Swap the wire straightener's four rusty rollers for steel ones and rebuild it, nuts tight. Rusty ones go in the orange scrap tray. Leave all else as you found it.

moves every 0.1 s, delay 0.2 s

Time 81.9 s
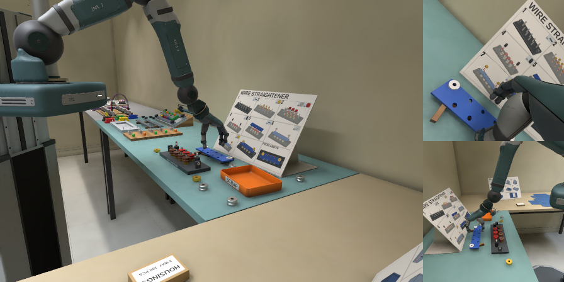C514 R504567512502600500586498551063t515508624i524585625m507586625e449435476

hold
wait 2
Rt500498500i499504501m499495499
Rt500492501i496510501m498479490
Rt500485500i494516500m499464472
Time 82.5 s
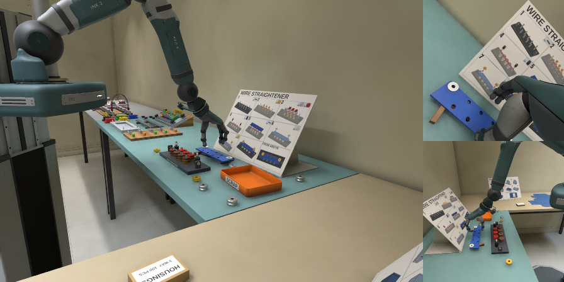C514 R504566512502600500586498551063t515508624i524586625m507586625e448433476

Rt500484499i493515498m500465460
Rt501488498m503480462
Rm502493477
Rt500498499m500499491
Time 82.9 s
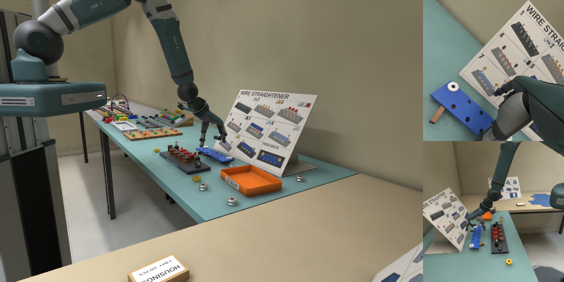C514 R504566512502600500586498551069t515491624i517604625m506547591e448433476

Rm500500497
R500499499t499505501i499495501
R499493499t500517501i499489501
R497487496500501500500i500487501
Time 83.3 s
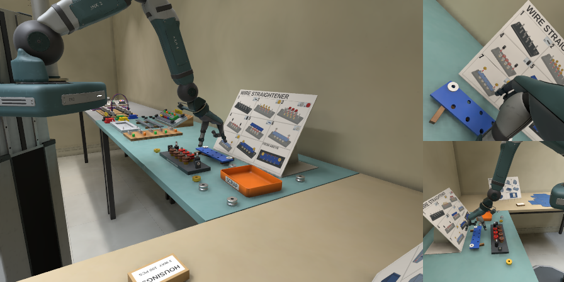C514 R504566512502600500586498551071t515488623i516605624m506544575e448433476

R488489485502504500500t500513500i500487500
R479496472503507501500t500513500i500488500
R473500464503508501500t500514500i500488500
R471500462503509501500t500514500i500488500
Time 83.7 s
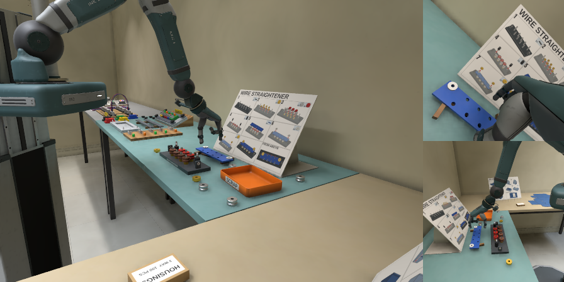C514 R500562508502600502588498548046t515506624i515589625m506544575e446429474

R470501461504510501500t500511500i500488500
R471501461504510500500t500500499i500497500
R473503463503509500500t501509498i501489498m500500497
R477505468503508500500t500502500i500496500m500500499
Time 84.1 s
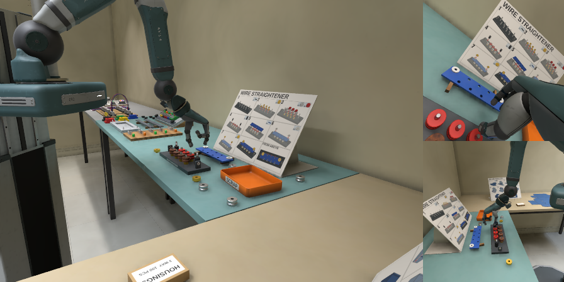C514 R487562492502600508594496535023t515521624i515574625m506544575e445425468

R485510479502506501500
R493513490t500501500i500498500
R498510496t501514497i502486496m500500498
Rt500503499i500496499m500500501
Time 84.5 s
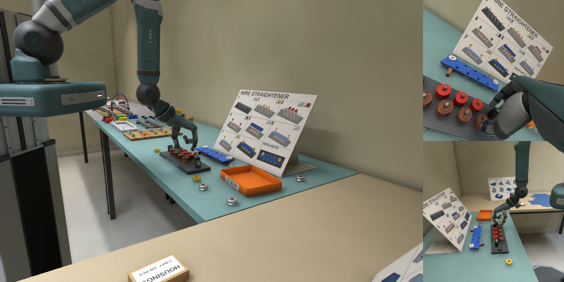C514 R479565481502599511597495525018t515524624i515570625m506544573e448426464

R500500499500500500500t501510498i501490498m500500498
Rt499493502i498509502m500500502
R500501500t499493502i499508502
R500503500
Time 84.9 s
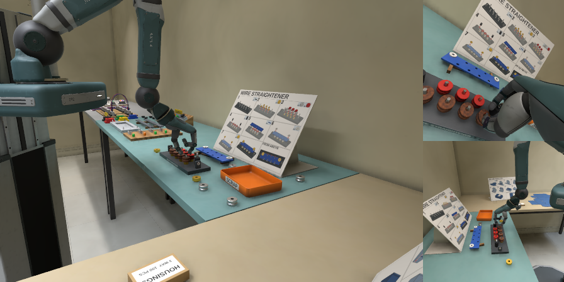C514 R479567481502599511597495525004t516532622i517560623m506544572e450428464

R500506500
R501510500
R501512500
R500510500
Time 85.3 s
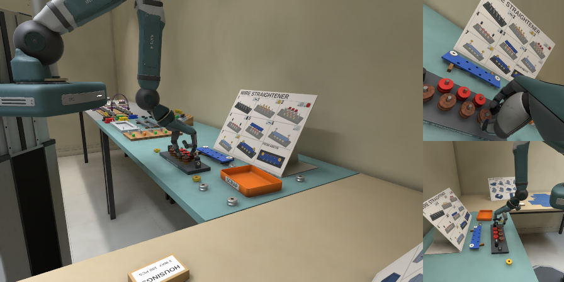C514 R479568481502599511597495525017t515525624i515569625m506544574e450429465

R499508500
hold
hold
hold
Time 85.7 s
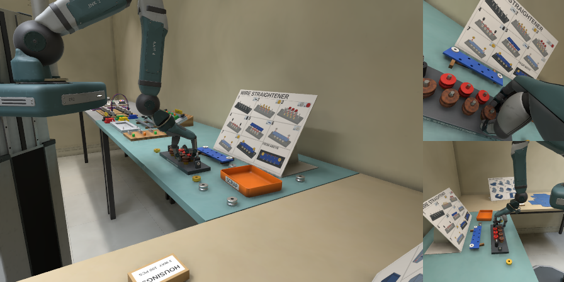C514 R479572481502599511597495525017t515524624i515569625m506544574e453433466

Rt500506500i499495500
hold
Ri500495500
R500501500t500504499i501495499
Rt501513496i502486496m500500498
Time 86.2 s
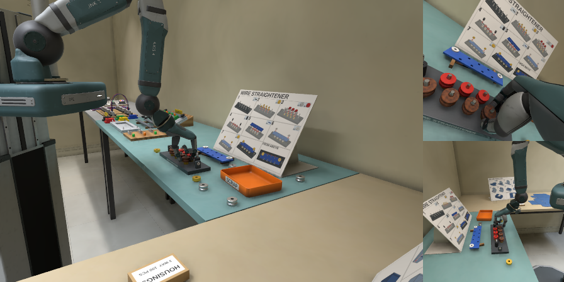C514 R479572481503599511597495525013t515527625i515567626m506543574e453434466

Rt502522493i504478492m500500497
Rt502524492i504476491m500500497
R500499500t502524492i504475491m500500497
R500496500t501518494i502482494m500500497
R500493500t501511497i501489497m500500497
R500489500t502514496i502487496m500500497
R500485500t502517495i503484495m500500497
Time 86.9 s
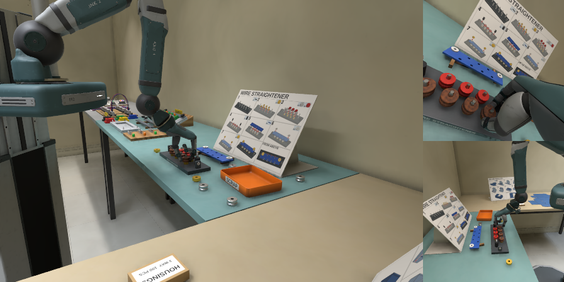C514 R479572481502599511597495525011t515529624i515565625m506544570e453433465

R500483500t502519494i503482494m500500497
R500478500t502522493i503479493m500500497
R500481500t502524492i503477492
R499490499t503525491i504476491m500501498
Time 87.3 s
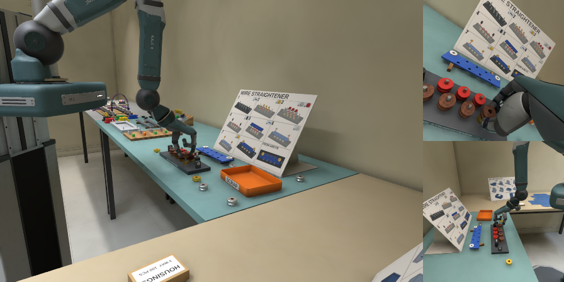C514 R479567481502599511597495524011t515528624i516565625m507544566e450428464

hold
Rm500501499
hold
R502497498500501500500t504520494i498478492
